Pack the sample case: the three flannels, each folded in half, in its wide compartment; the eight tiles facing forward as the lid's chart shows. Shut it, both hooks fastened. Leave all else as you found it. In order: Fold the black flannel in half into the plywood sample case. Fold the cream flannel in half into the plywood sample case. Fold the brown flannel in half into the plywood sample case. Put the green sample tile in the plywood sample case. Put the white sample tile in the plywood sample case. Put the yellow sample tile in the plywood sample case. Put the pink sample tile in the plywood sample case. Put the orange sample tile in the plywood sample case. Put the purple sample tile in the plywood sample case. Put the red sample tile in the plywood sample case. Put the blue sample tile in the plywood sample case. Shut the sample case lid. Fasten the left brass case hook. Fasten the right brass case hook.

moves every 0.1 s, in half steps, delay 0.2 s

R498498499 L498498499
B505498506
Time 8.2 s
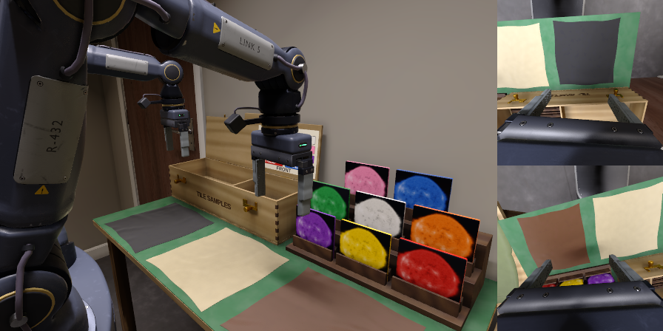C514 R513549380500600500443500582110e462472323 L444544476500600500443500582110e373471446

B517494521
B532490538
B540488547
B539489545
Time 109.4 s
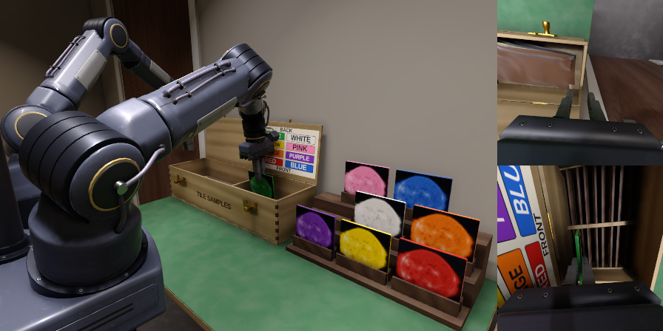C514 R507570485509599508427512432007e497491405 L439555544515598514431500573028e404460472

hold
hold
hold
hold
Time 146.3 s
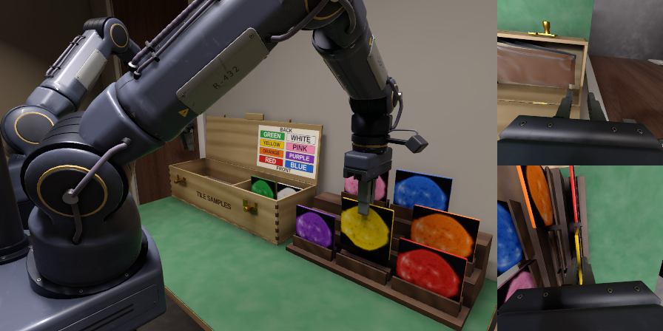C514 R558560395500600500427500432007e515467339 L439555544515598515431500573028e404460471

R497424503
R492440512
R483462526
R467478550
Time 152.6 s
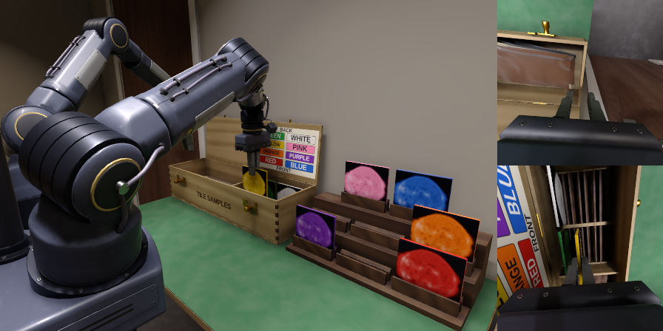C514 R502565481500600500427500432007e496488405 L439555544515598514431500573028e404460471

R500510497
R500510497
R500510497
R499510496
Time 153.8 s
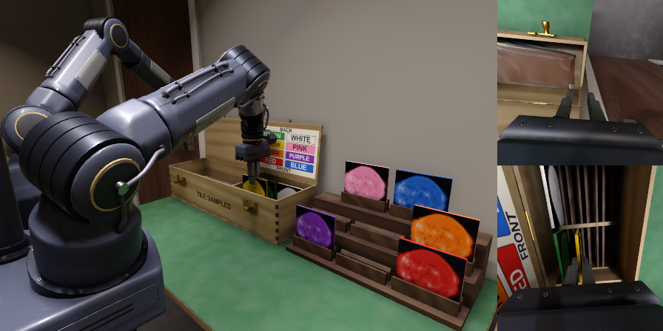C514 R502572481500600500427500432007e496491406 L439555544515598514431500573028e404460471

R500508497
R500504497
hold
hold
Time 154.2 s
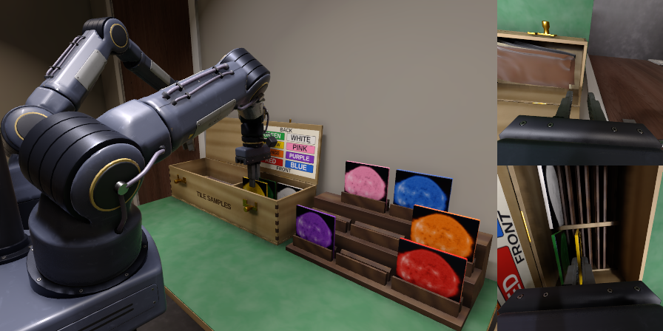C514 R502575481500600500427500432007e496493406 L439555544515598514431500573028e404460471

R497498497500500500512
hold
hold
R500498497
hold
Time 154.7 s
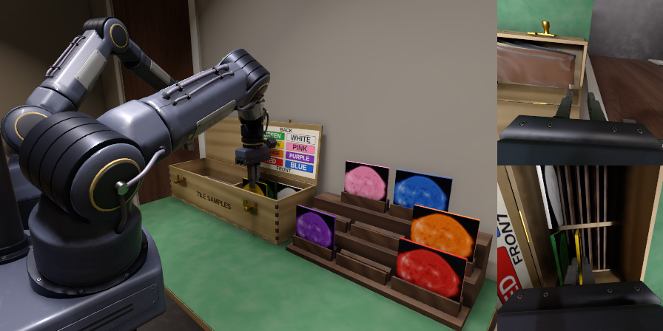C514 R502575481500600500427500432007e496493406 L439555544515598514431500573028e404460471

hold
hold
hold
R500482497
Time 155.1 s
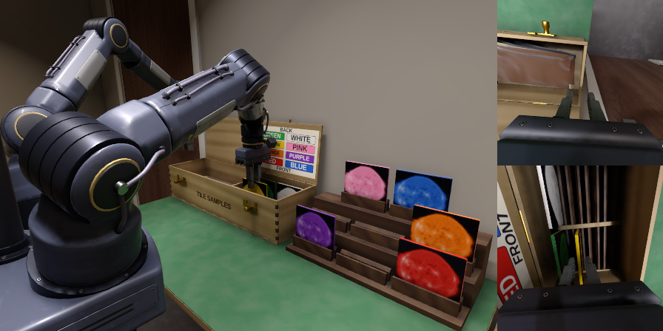C514 R502575481500600500427500432019e496493406 L439555544515598514431500573028e404460471

R500464497
R500444497
R500438494500500500503
R509438484
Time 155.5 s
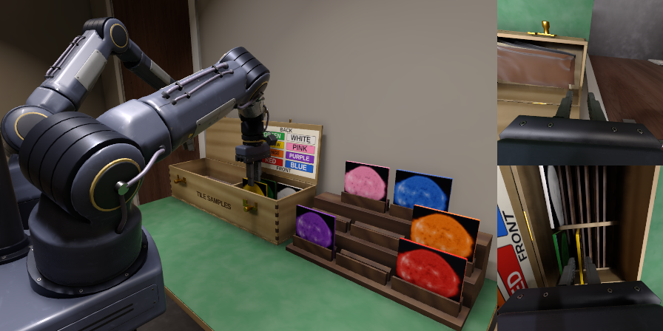C514 R502572481500600500427500432019e496491406 L439555544515598514431500573028e404460471

R523446469500500500506
R543454446e533464450
R557456428500500500508e544462435
R567458419
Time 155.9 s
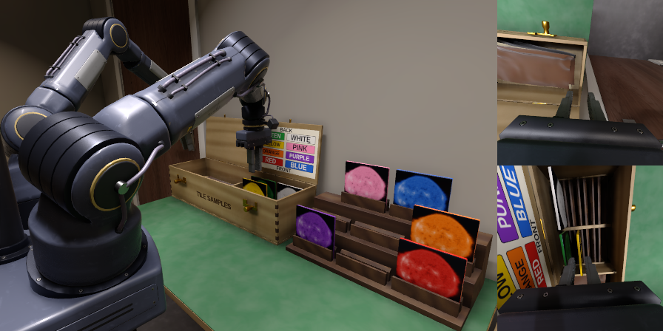C514 R504560479500600500427500432019e497485402 L439555544515598514431500573028e404460471

R567460422
R567464425
R571464423
R574466424
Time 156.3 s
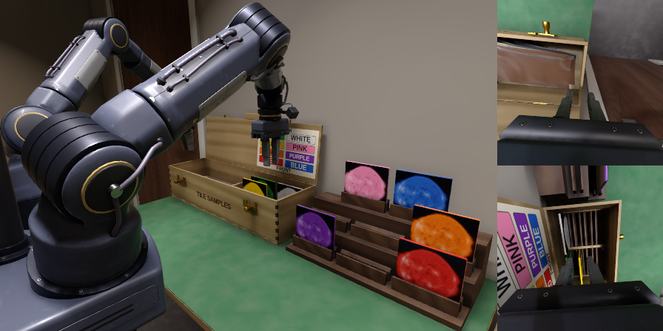C514 R516552464500600500427500432027e505476388 L439555544515598514431500573028e404460471

R578466422
R575472425
R574476429
R573482435
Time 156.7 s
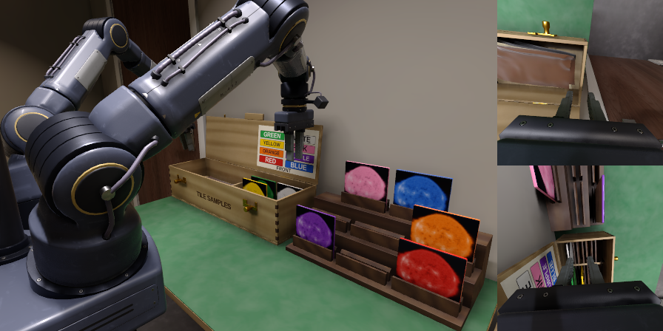C514 R532545449500600500427500432027e509471375 L439555544515598514431500573028e404460471

R573486443e522510467
R576490453
R577494463
R575496470
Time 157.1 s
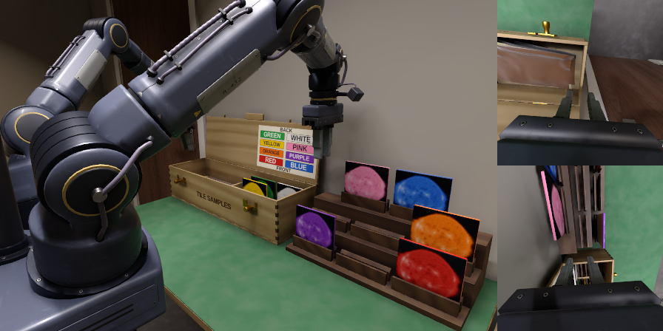C514 R547541436500600500427500432027e513470366 L439555544515598515431500573028e404460471

R574496472
R561506475
R549520477
R529532485
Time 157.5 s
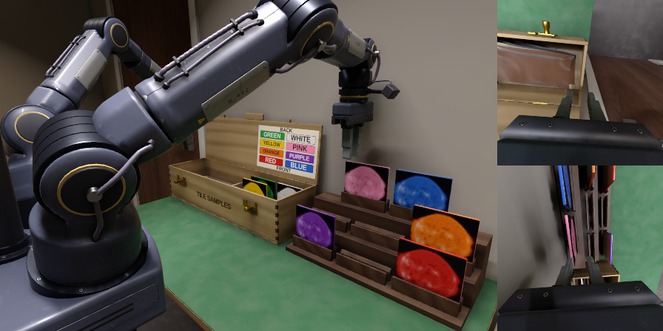C514 R563540429500600500427500432027e517475365 L439555544515598515431500573028e404460472

R510536494
R499534499
R497526500
R499514499
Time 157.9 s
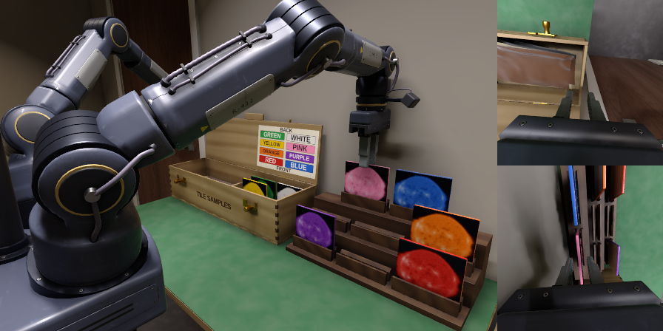C514 R570546426500600500427500432027e519480366 L439555544515598515431500573028e404460471

hold
hold
hold
hold
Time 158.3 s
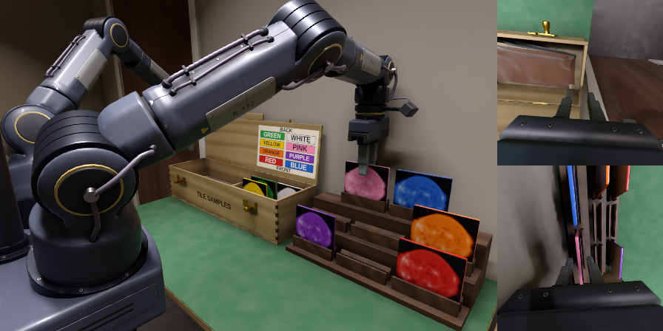C514 R570550426500600500427500432027e520481366 L439555544515598515431500573028e404460471

hold
R496498498
hold
hold
R499498499
hold
R499498499500500500493
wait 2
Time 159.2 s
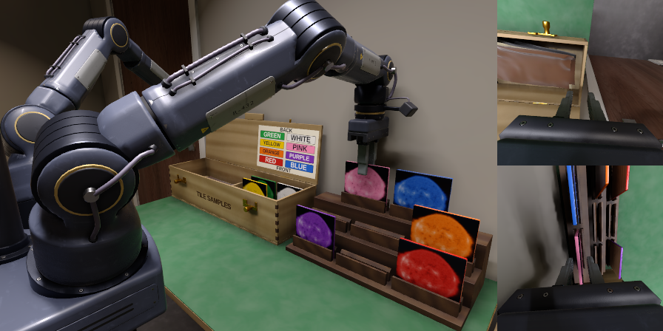C514 R569550427500600500427500432027e520481366 L439555544515598515431500573028e404460471

R499500499500500500493
hold
R499498499501500499496
hold
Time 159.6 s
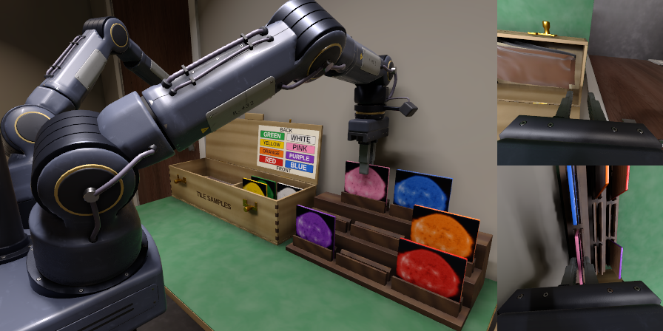C514 R570550427500600500427500432012e520481366 L439555544515598515431500573028e404460471

R497498497500500500497
hold
hold
hold
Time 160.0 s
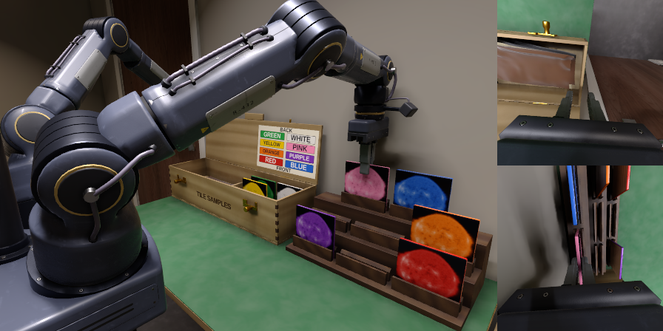C514 R570550426500600500427500432007e520481366 L439555544515598515431500573028e404460471

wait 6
R499490499
R499480499
R499466499
R497460500
R493450501
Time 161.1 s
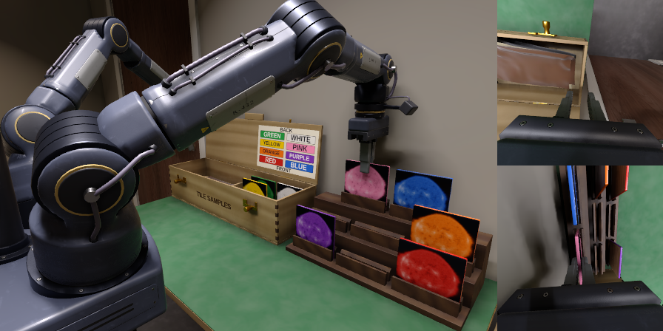C514 R570548427500600500427500432007e520481366 L439555544515598515431500573028e404460471

R486448505
R474460507
R458478510
R438492515
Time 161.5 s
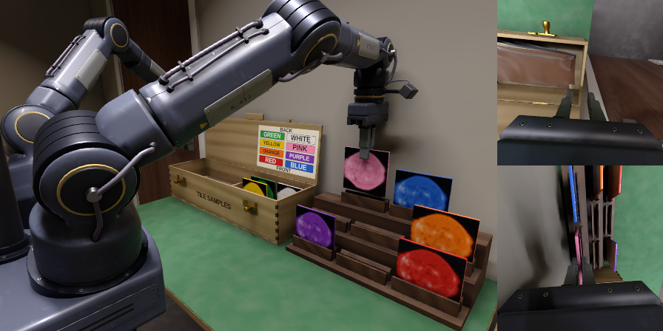C514 R568539427500600500427500432007e518478367 L439555544515598515431500573028e404460471

R422496518
R422500524e485478492
R424500532
R435502539
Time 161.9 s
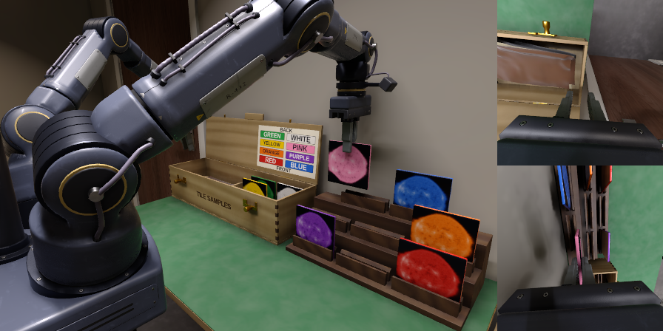C514 R557537430500600500427500432007e514471365 L439555544515598515431500573028e404460471

R441502545
R445504546
R442506549
R445506549
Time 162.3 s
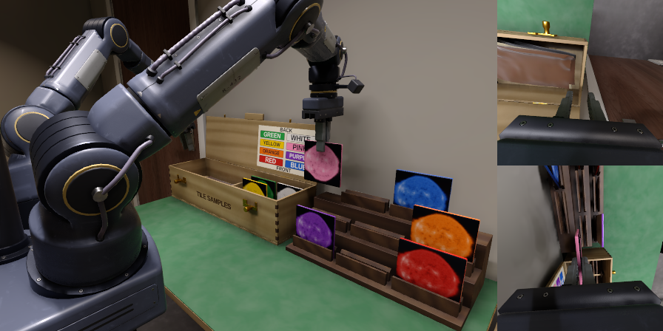C514 R544538438500600500427500432007e511469367 L439555544515598515431500573028e404460471

R443506553
R445506552
R445508552
R455506543
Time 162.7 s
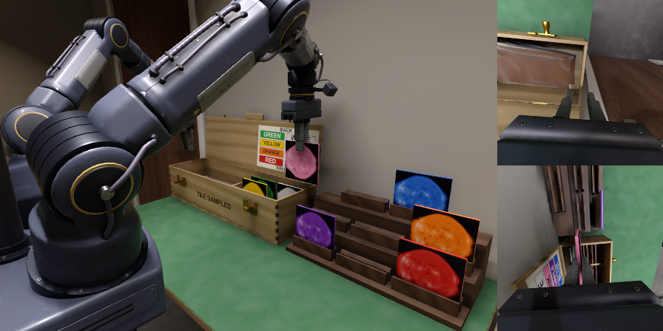C514 R533539449500600499427500432007e508470375 L439555544515598515431500573028e404460471

R470504529
R485500513
R494498502
hold
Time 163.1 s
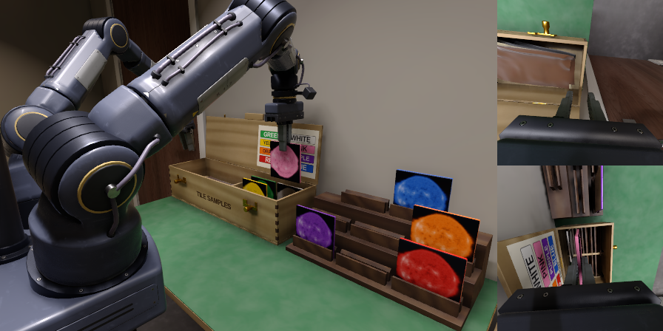C514 R523541458500600499427500432007e505472383 L439555544515598515431500573028e404460471

hold
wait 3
R500498494
hold
R500498497
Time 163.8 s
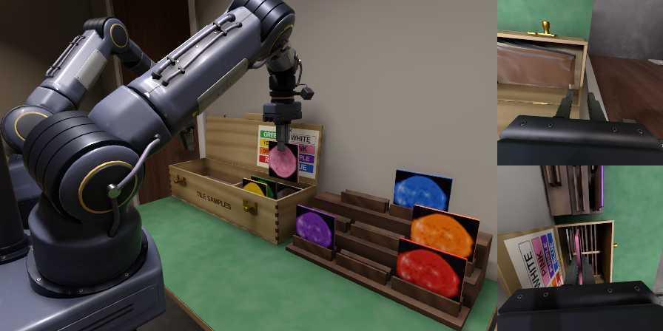C514 R523541459500600499427500432007e505472383 L439555544515598514431500573028e404460471

hold
hold
R499510499
R497524497
R499538496
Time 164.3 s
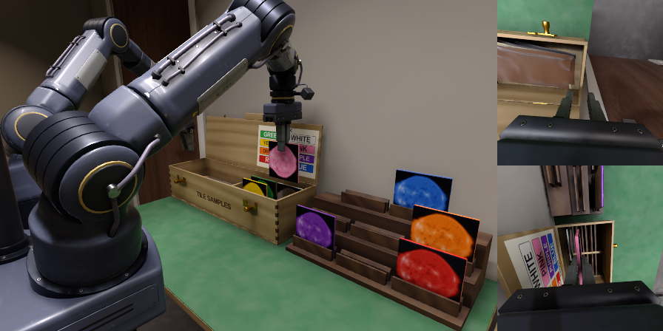C514 R523541459500600500427500432007e505472383 L439555544515598514431500573028e404460471

R500546497e514524504
R499552499
R499552499
R500552497
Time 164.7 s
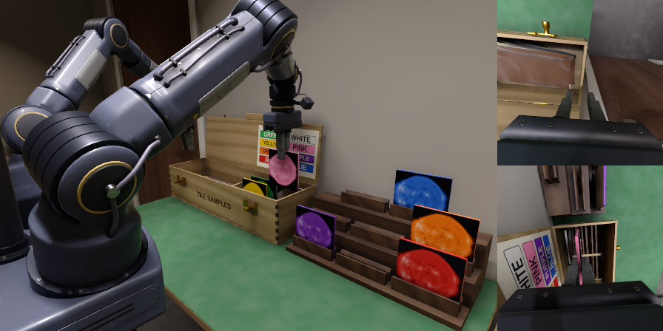C514 R523548459500600499427500432007e507474384 L439555544515598514431500573028e404460471

R502550496
R502542493
R500526494
R500512497
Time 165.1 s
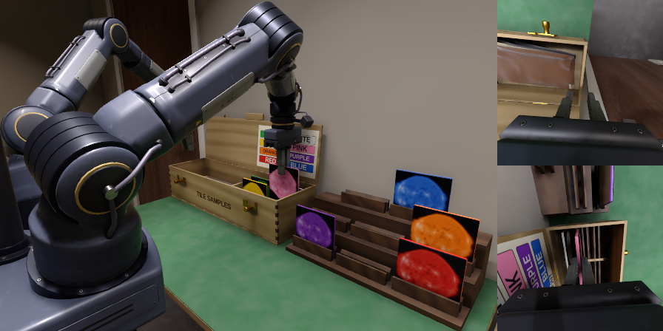C514 R523560459500600499427500432007e509479385 L439555544515598515431500573028e404460471

hold
hold
hold
hold
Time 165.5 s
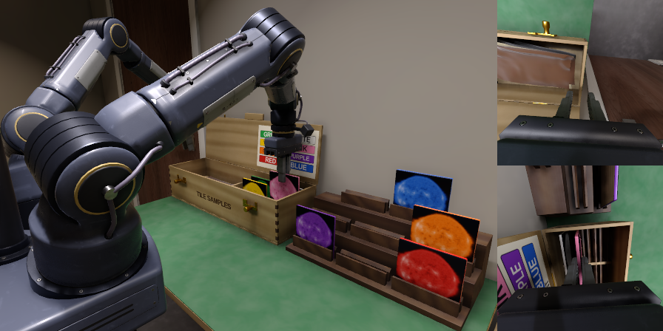C514 R523564459500600499427500432007e509480385 L439555544515598514431500573028e404460471

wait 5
R499502496
R499506496
R500508497
R500508497
R500510497
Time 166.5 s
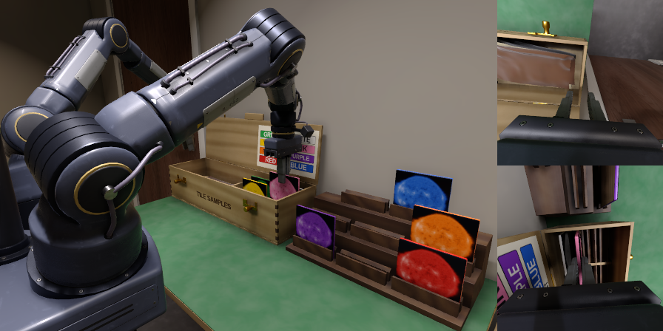C514 R523565458500600499427500432007e509480385 L439555544515598515431500573028e404460471

R499510496
R499510499
R499510499
R499510499
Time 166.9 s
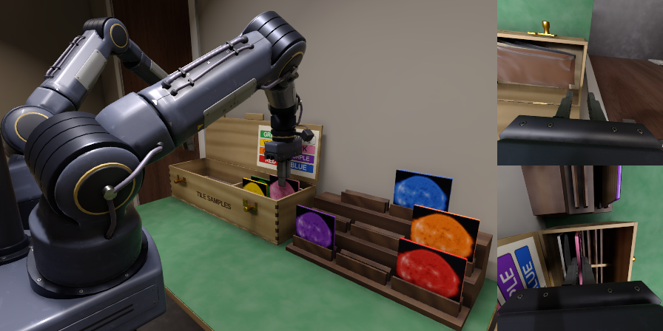C514 R523567458500600500427500432007e510482386 L439555544515598515431500573028e404460471

R499510496
R499510496
R500510497
R499510499
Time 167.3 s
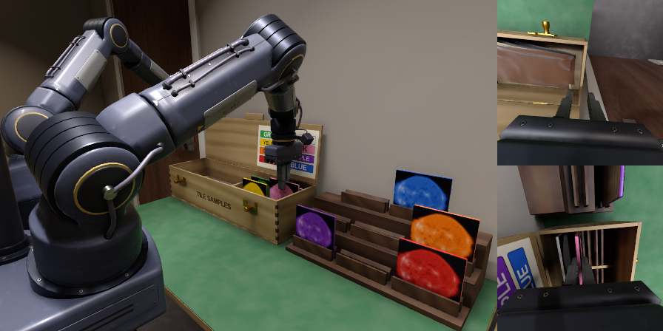C514 R523570458500600499427500432007e510482386 L439555544515598514431500573028e404460471

R500508497
R500508497
R500508497
R499510499
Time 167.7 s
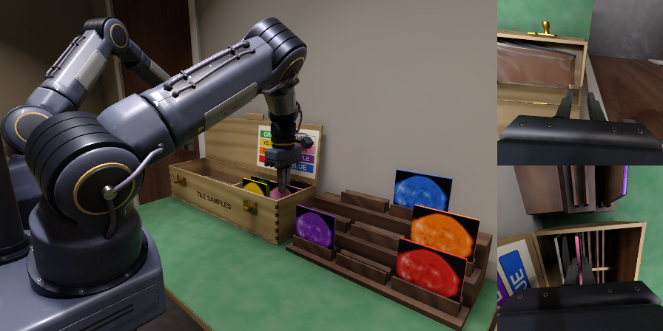C514 R523572458500600499427500432007e510484387 L439555544515598514431500573028e404460471

R499510499
R499508499
R499506499
hold
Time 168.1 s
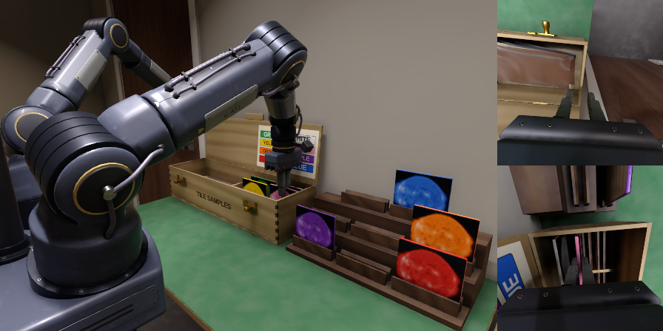C514 R523574458500600499427500432007e511485387 L439555544515598515431500573028e404460471

hold
hold
R500498497500500500512
hold
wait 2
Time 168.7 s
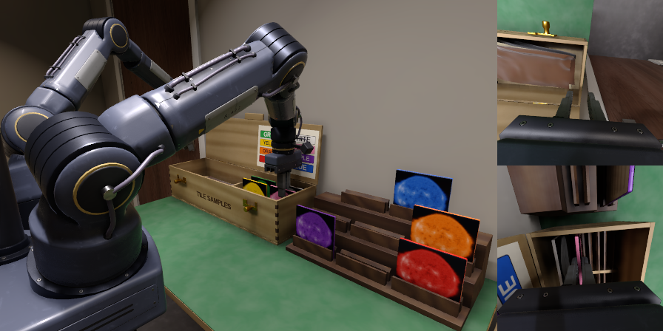C514 R523575459500600499427500432007e511485388 L439555544515598514431500573028e404460471

hold
hold
R497482497
R497462497
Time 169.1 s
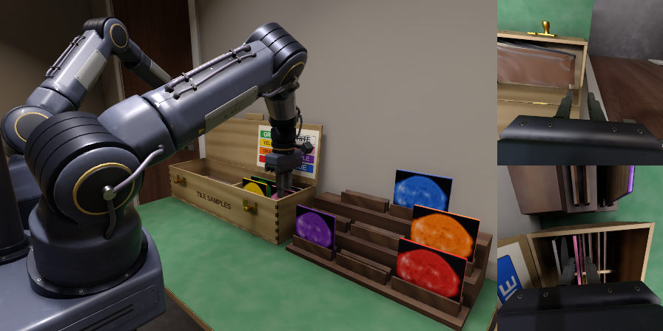C514 R523575458500600499427500432019e511485388 L439555544515598515431500573028e404460471

R499442499
R502438496500500500503
R509442484
R523448466500500500506
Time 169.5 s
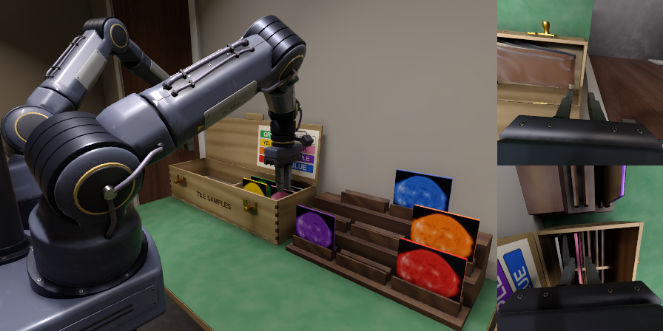C514 R523569458500600499427500432019e510482386 L439555544515598514431500573028e404460471

R542456439
R556464421500500500504e524476431
R565472413
R567480416
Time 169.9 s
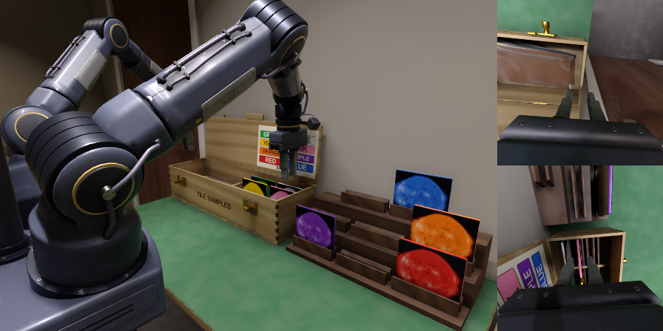C514 R528558452500600499427500432025e510476379 L439555544515598514431500573028e404461471

R570486416
R570492416
R573494416
R576494414
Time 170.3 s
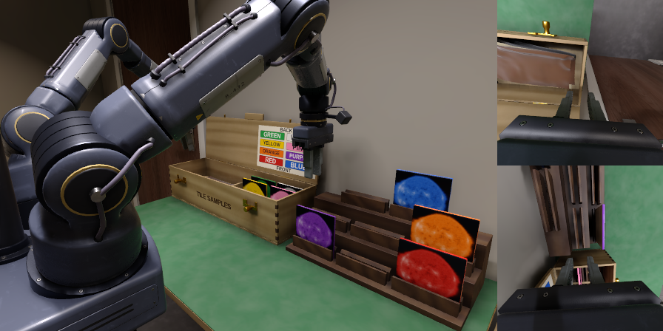C514 R541554435500600500427500432026e514472365 L439555544515598514431500573028e404460471

R576494414
R579496411
R577496412
R574496415
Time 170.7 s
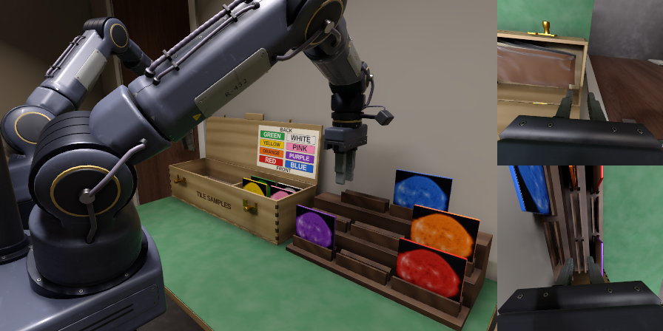C514 R557553418500600500427500432026e517471354 L439555544515598514431500573028e404460471

R574496418e519524464
R573498419
R567500425
R562502431
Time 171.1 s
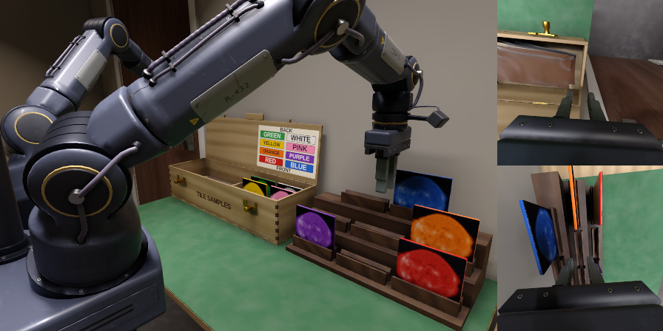C514 R573552401500600500427500432026e520474346 L439555544515598515431500573028e404460471

R557510438
R550520445
R529532466
R511536488
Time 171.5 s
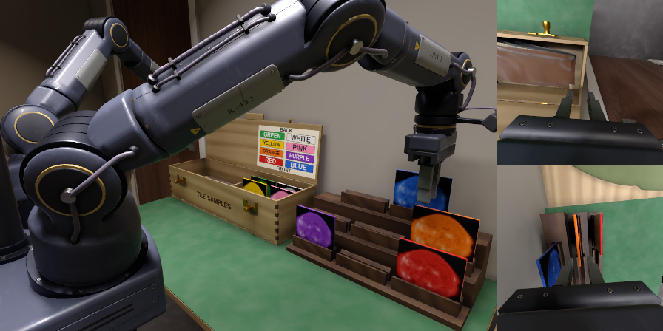C514 R586553387500600500427500432026e523479342 L439555544515598515431500573028e404460472

R499532499
R497526500
R497514500
hold
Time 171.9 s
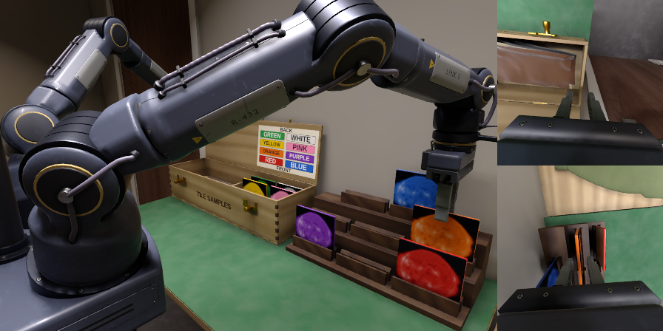C514 R590561382500600500427500432026e525484341 L439555544515598515431500573028e404460472

hold
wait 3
R496496501
hold
hold
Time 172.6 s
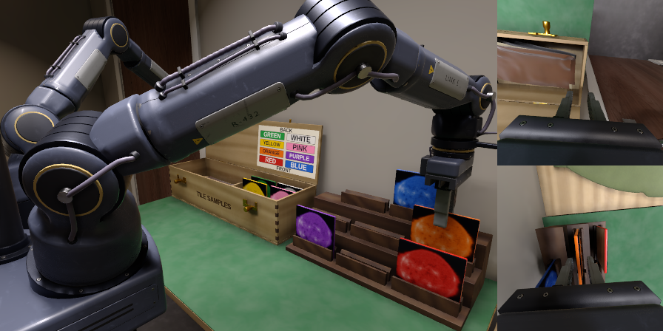C514 R590562382500600500427500432026e526485341 L439555544515598515431500573028e404460472

hold
R499500499500500500493
hold
hold
hold
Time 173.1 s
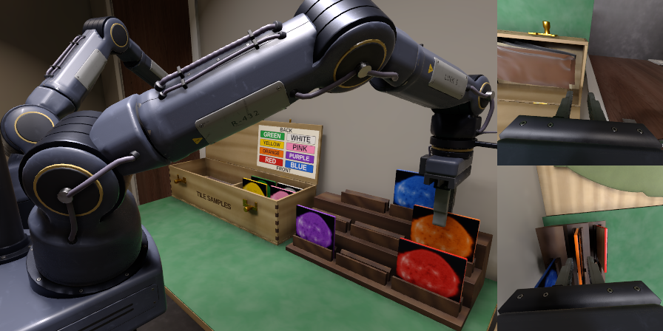C514 R590562383500600500427500432026e525485341 L439555544515598515431500573028e404460472

hold
R497498500500500500493
hold
R497498500500500500496
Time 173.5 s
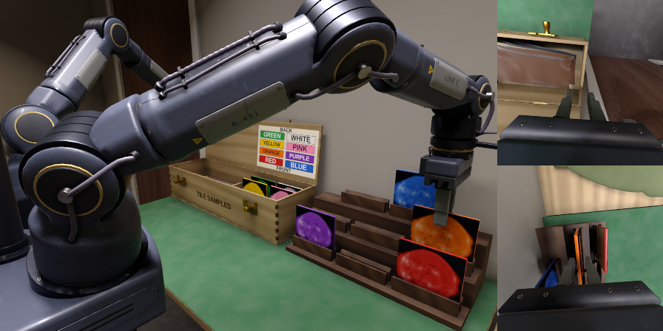C514 R590562383500600500427500432019e525485341 L439555544515598515431500573028e404460472

hold
R499498499501500499497
hold
hold
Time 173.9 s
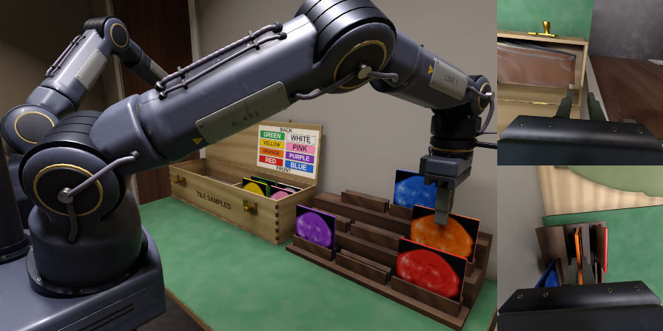C514 R590562383500600499427500432007e525485341 L439555544515598515431500573028e404460472

hold
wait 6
R497490500
R497480500
R497466500500500500500
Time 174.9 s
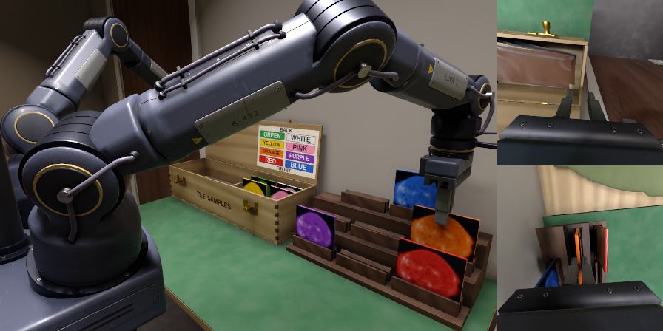C514 R590562383500600500427500432007e525484341 L439555544515598515431500573028e404460472

R497456500
R494448502
R491444508
R482446516
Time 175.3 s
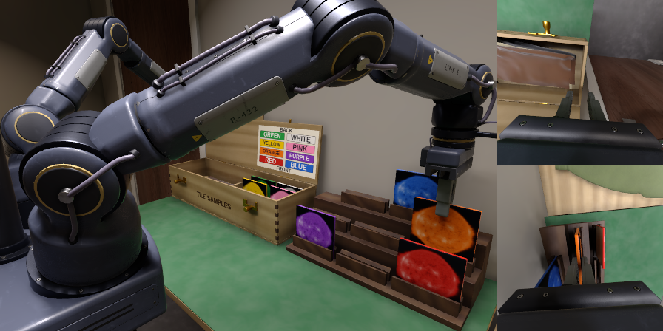C514 R590557383500600500427500432007e524482341 L439555544515598515431500573028e404460471

R472452525
R455460540
R442468555
R428472569
